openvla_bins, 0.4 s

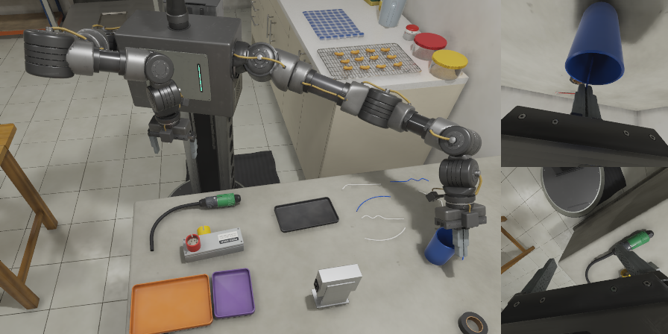R -233 -48 1096, -1 68 73, 99 13 -11, 110. L 548 220 921, 10 99 13, 99 -12 12, 1. Base. Camera 929, 1 -68 -73

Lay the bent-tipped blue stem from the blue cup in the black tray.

128 128 128 128 128 128 255 128 122 121 128 128 128 0 128 128 128
